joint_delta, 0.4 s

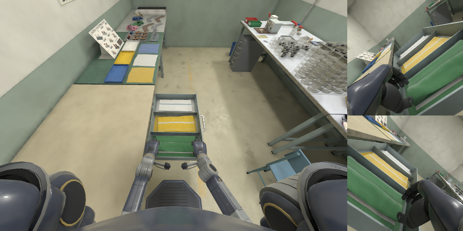R joints -16 -28 -4 97 -47 -22 54, 367 -133 782, 31 1 -95, 95 4 31, 31, tips 15 24 124, 21 70 125, 4 70 125, -13 70 122, -27 72 109. L joints 22 -31 -24 95 -20 -11 7, 372 107 780, 32 -2 -95, -95 6 -32, 31, tips 15 -24 124, 21 -70 125, 4 -70 125, -13 -70 122, -27 -73 109. Torso joints 668. Base. Head 0 54. Camera 104 -1 1519, 58 0 -81, 0 -100 0

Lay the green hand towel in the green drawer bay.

R388508565603714328338499t500499500m500500500r500500500l500500500 L477506478611523296486499t500500500m500499500r500500500l500500500 E501500
